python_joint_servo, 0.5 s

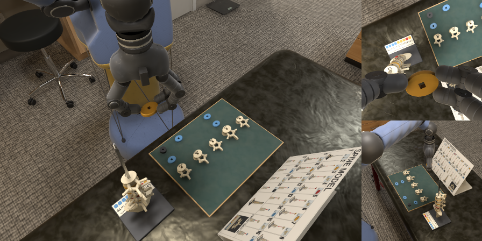R joints 141 24 -124 102 -71 43 79, 723 -111 1112, 0 0 -100, 13 99 0, 32, tips 0 -29 159, 15 26 160, -15 26 160. Torso joints 522. Base. Camera 1097 -186 1551, -56 23 -79, 41 91 -3
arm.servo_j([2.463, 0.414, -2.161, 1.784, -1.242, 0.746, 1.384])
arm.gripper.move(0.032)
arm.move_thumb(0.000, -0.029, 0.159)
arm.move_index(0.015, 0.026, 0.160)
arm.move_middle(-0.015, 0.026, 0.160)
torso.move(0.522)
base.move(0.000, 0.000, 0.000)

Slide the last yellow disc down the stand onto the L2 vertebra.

arm.servo_j([2.490, 0.457, -2.289, 1.678, -1.285, 0.765, 1.173])
arm.gripper.move(0.018)
arm.move_thumb(0.000, -0.024, 0.157)
arm.move_index(0.015, 0.022, 0.159)
arm.move_middle(-0.015, 0.021, 0.159)
